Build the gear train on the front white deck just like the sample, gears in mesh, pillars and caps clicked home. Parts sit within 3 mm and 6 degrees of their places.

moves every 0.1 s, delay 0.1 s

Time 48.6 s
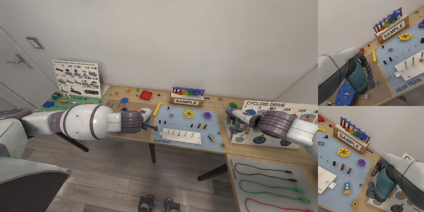C550 R610640331500600500514500599010t524537633i526580635m509554593e672550217 L489646337501600504486504401000t524457633i527429635m509444579e369593305 E509550

R509499500 L559501493e562533534
R503499501 L559500493501501500500e564529530
L559501493e565527526
R500500500 L560499494e567523522
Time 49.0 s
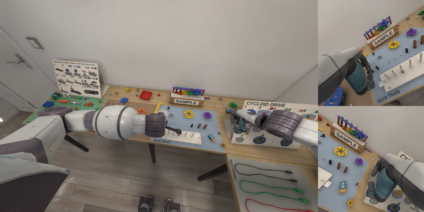C550 R612640331500600500514500599010t524537633i526580635m509554593e673549215 L513646334501600505486505401000t524457633i527429635m509444579e394606317 E509550

L559500493501500500500e566519518
L556502493e562516514
L551505494e555514509
L540510495e542512504
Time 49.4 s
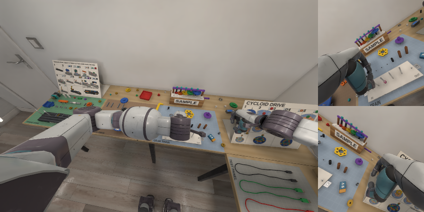C550 R612640331500600500514500599010t524537633i526580635m509554593e672549215 L536647332501600505486506401000t524457633i527429635m509444579e420613324 E509550

R500499500 L529514497e528510500
L516517498501500499500e514508497
L507516499
L501511499
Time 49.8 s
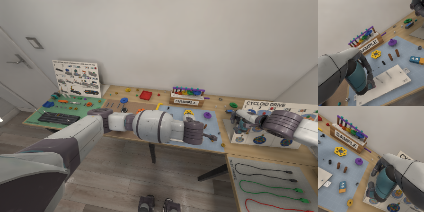C550 R612640331500600500514500599010t524537633i526580635m509554593e672549215 L545653331501600506486506401000t524457633i527429635m509444579e428616323 E509550

L500506500
hold
L500501500
hold
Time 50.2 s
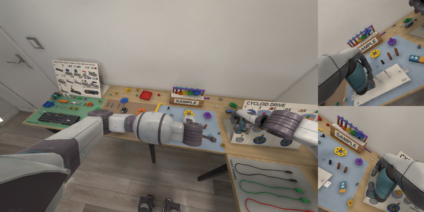C550 R612640331500600500514500599010t524537633i526580635m509554593e672549215 L545655331501600506486507401000t524457633i527429635m509444579e427617322 E509550

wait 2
L501506499500500501500
L502511499500500502500
L502511498
L501505500
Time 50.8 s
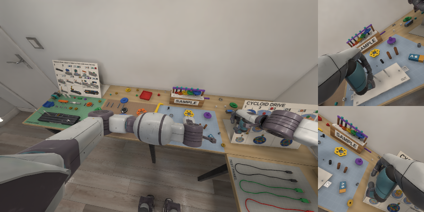C550 R612640331500600500514500599010t524537633i526580635m509554593e673549215 L545658330500600506486506401000t524457633i527429635m509444579e429618322 E509550

L500503500
L499504500
L500506500
L500506500
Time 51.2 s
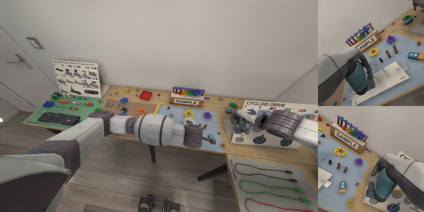C550 R612640331500600500514500599010t524537633i526580635m509554593e673549215 L545660330500600506486506401000t524457633i527429635m509444579e428619321 E509550

L500504500
hold
hold
hold
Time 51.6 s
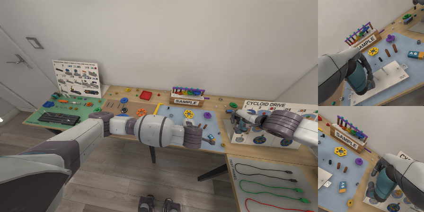C550 R612640331500600500514500599010t524537633i526580635m509554593e672549215 L545661330500600506486506401000t524457633i527430635m509444579e428619321 E509550

L500506500e500499500
L500513500e499501499
L500522500e498504495
L500527500e497508493
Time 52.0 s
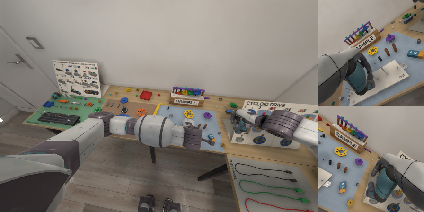C550 R612640331500600500514500599010t524537633i526580635m509554593e673549215 L545664330500600507486506401000t524457633i527430635m509444579e428620320 E509550

L500527501e497507493
L500524501
L500517500
L500510500
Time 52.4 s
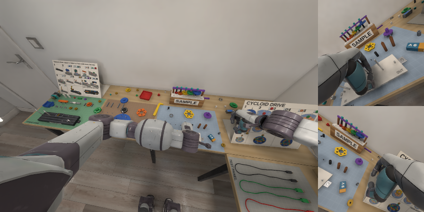C550 R612640331500600500514500599010t524537633i526580635m509554593e673549215 L545675330499600506486506401000t524457633i527430635m509444579e427623317 E509550

L500504500
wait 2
L499501501t501497499i500503498
L499500501t500500501i500501500
Lt500501500i500499500
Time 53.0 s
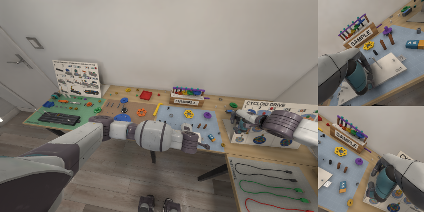C550 R612640331500600500514500599010t524537633i526580635m509554593e672549215 L545676330500600506486506401001t524458633i527429635m509444579e427623317 E509550

Lt500501500
Lt500501500i500499500
L500500500t500501500i500499500
L500498500t500505501i499494500m500500501
L500495500t500508500i499492500m500501506
L500486500t500506500i499494500m500502509
L500477500t500501500m500502509e502492508
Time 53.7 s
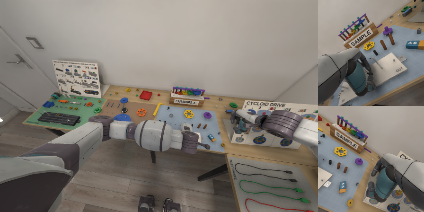C550 R612640331500600500514500599010t524537633i526580635m509554593e673549215 L545674330500600506486506401010t524464633i526422635m509445582e427622317 E509550

L500466501t500498500m500500507e503488511
L498459502m500499505e502486512
L492460506499500500500e496485511
L484467511e486485510
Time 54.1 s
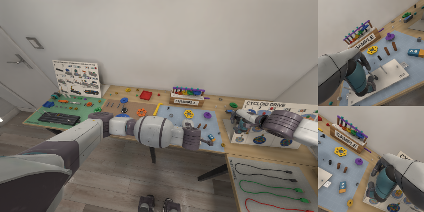C550 R612640331500600500514500599010t524537633i526580635m509554593e672549215 L545660331500600507485507401010t524464633i526420635m509446592e426617322 E509550

L473478518498500501500m500500501e473484506
L465487524e463483502
L458494528498499500500e454482498
L456498529498499500500e451482494
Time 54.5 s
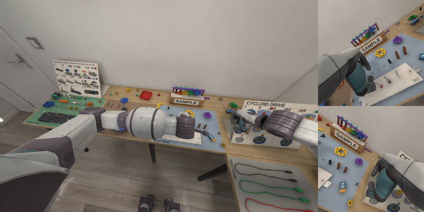C550 R612640331500600500514500599010t524537633i526580635m509554593e672549215 L533652339499600505485505401009t524463633i526420635m509446593e412610323 E509550

L455499531498500500500e450480492
L455500531498500500500e452479490
L457504528e456481488
L461506526498500500500
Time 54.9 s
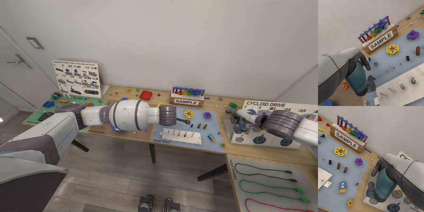C550 R612640331500600500514500599010t524537633i526580635m509554593e673549215 L515652350499600502486501401009t524463633i526420635m509446593e393602319 E509550

L468511522
L476518515
L487521508
L494518504
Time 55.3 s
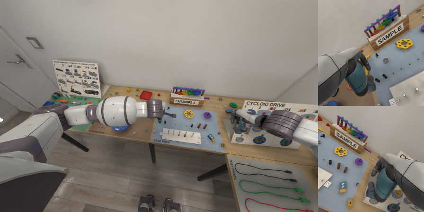C550 R612640331500600500514500599010t524537633i526580635m509554593e673549215 L503657358499600500486500401009t524463633i526420635m509446593e384600314 E509550

L498513502
L500508500
hold
hold
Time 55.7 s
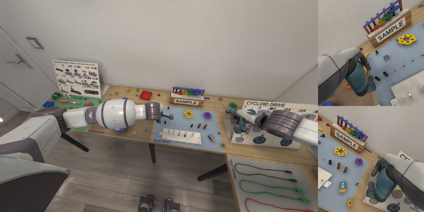C550 R612640331500600500514500599010t524537633i526580635m509554593e672549215 L502662359499600500486500401009t524463633i526420635m509446593e384602313 E509550

hold
L500503500
L500507500e500500501
L499516500e500503499
L499524500500499499500e501507495
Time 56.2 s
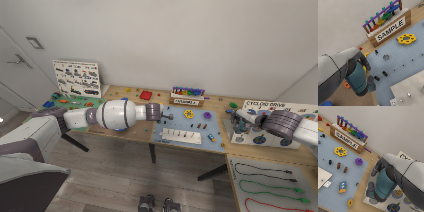C550 R612640331500600500514500599010t524537633i526580635m509554593e673549215 L502664359499600500486500401009t524463633i526420635m509446593e384602313 E509550

L500530499
L500531500
L500526499
L499518500500500500500
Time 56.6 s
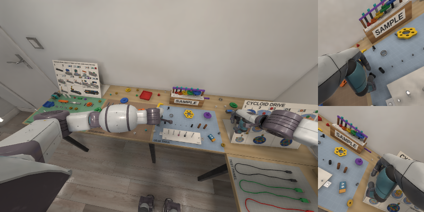C550 R612640331500600500514500599010t524537633i526580635m509554593e673549215 L502676359500600500487500401009t524463633i526420635m509446593e385607310 E509550

L500509500
L500505500
hold
hold
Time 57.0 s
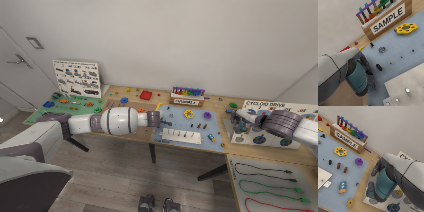C550 R612640331500600500514500599010t524537633i526580635m509554593e673549216 L502679359501600500487500401009t524463633i526421634m509446593e385608310 E509550

Li500499502
hold
Lt501499501i500500502
L500501499t500496500i500503501
L500500499i500504501
L500500500t500496500i500504501
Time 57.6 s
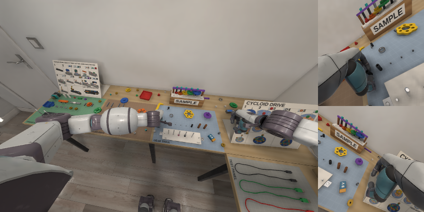C550 R612640331500600500514500599010t524537633i526580635m509554593e673549215 L502678359501600500487500401005t524460633i526423635m509446593e385607309 E509550

Li500504501
Lt500502500i500504500
Lt500503500i500505500
Li500505500
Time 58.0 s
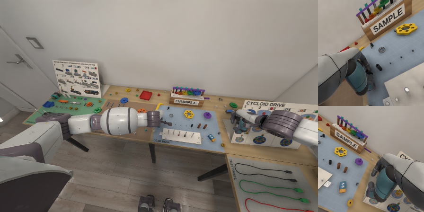C550 R612640331500600500514500599010t524537633i526580635m509554593e673549215 L502678359500600500487500401003t524461633i527428635m509446593e385607310 E509550

Li500504501
Li500504501
Lt500497500i500500499
Lt500495498i500501498m500500498
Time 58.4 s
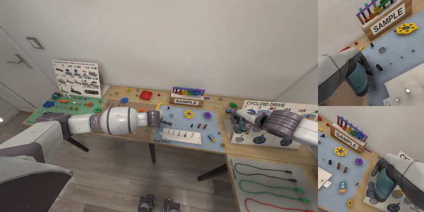C550 R612640331500600500514500599010t524537633i526580635m509554593e673549215 L502678359500600500487500401003t524462634i527432636m509446593e385607310 E509550

L500500499t501494498i501502498m500501496
L500495500
L500488500i501504499m500500496e498493505
L500473500i500504499m500500496e497487508
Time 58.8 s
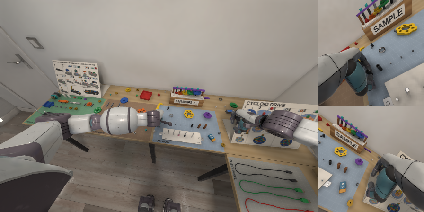C550 R612640331500600500514500599010t524537633i526580635m509554593e673549215 L502676359500600500487500401000t524460633i528431635m509447588e385606310 E509550

L500462500m500500496e496485509
L500460501m500500496e497485508
L500470499
L500483500t500496499m500500496
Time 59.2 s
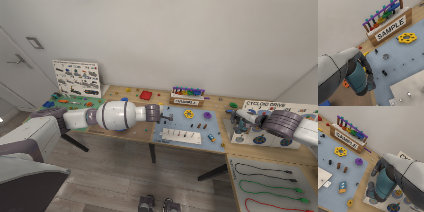C550 R612640331500600500514500599010t524537633i526580635m509554593e673549215 L502662359501600500487500401000t524460633i527431635m509446583e383601313 E509550

L500494501
hold
Lm500498499
Li501504497m500498499
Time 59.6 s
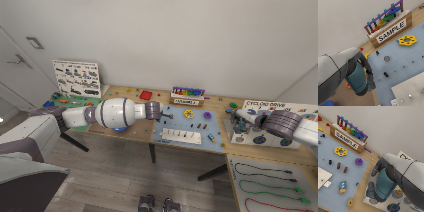C550 R612640331500600500514500599010t524537633i526580635m509554593e673549215 L502660359500600500487500401001t524460633i527431635m509446580e383600314 E509550

L500499499t501494498i501506497
L501496499m500499499
L504492498t501493497i501506497
L510488495
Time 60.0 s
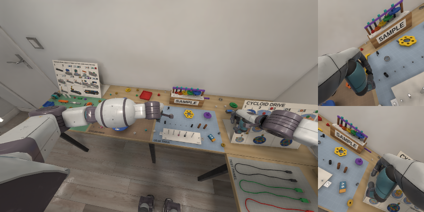C550 R612640331500600500514500599010t524537633i526580635m509554593e673549215 L502659359500600500487500401001t524459633i527432635m509444579e384600314 E509550

L519487489
L528488484501500500500e524507512
L536493480502500500500e533512514
L542496477502501500500e540516514
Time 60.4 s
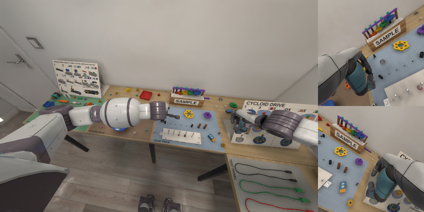C550 R612640331500600500514500599010t524537633i526580635m509554593e673549215 L513654353501600501487501401001t524459633i527432635m509444579e393603318 E509550

L545500474e545519512
L546499474501501500500e548518510
L546500474502500500500e549517508
L545501474502500500500e550517506
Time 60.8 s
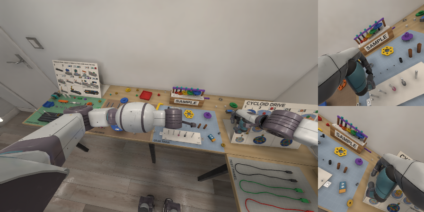C550 R612640331500600500514500599010t524537633i526580635m509554593e673549215 L531654343501600503486503401001t524459633i527432635m509444579e411610323 E509550

L545501474e551516505
L544501475501501500500e550514503
L540502477502501500500e545512500
L534505480e538510498
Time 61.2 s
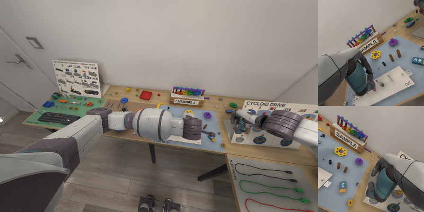C550 R612640331500600500514500599010t524537633i526580635m509554593e672549215 L549654333501600505485505401001t524459633i527432635m509444579e431616324 E509550

L524507485
L515508491
L507506496
L503503499
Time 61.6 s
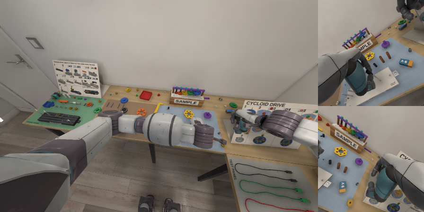C550 R612640331500600500514500599010t524537633i526580635m509554593e672549215 L556657328501600506485506401001t524459633i527432635m509444579e439619323 E509550

L500501500
hold
hold
hold
L501502502501500500500
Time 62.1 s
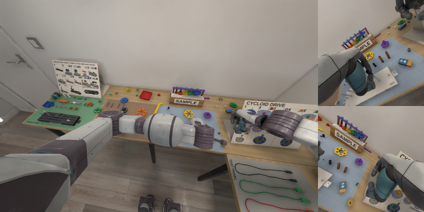C550 R612640331500600500514500599010t524537633i526580635m509554593e672549215 L556657328501600506485506401001t524459633i527432635m509444579e439619323 E509550

L501504503
hold
L500502501
L500503500
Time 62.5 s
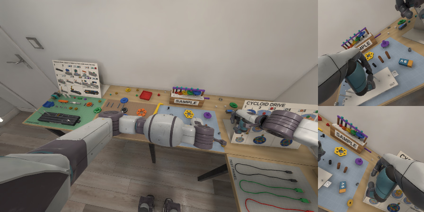C550 R612640331500600500514500599010t524537633i526580635m509554593e672549215 L557658329501600507485507401001t524459633i527432635m509444579e439619322 E509550

L500505500
L500506500
L500506500
hold
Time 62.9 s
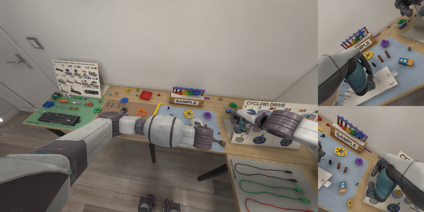C550 R612640331500600500514500599010t524537633i526580635m509554593e673549215 L557661329501600507485507401001t524459633i527432635m509444579e439620322 E509550

hold
hold
L500506500
L500513500
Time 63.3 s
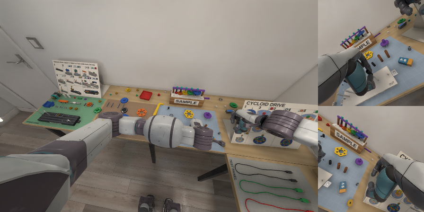C550 R612640331500600500514500599010t524537633i526580635m509554593e673549215 L557662329501600507485507401001t524459633i527432635m509444579e439621321 E509550

L500522500e496504496
L500527500e496505495
L500527501e496506494
L500525500e496507493
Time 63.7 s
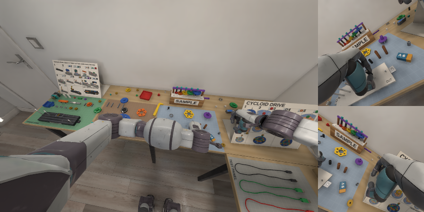C550 R612640331500600500514500599010t524537633i526580635m509554593e673549215 L557672329501600506485507401001t523459633i527432635m509444579e438623319 E509550

L500517500e497505496
L500510500500500499500
L500504500
hold
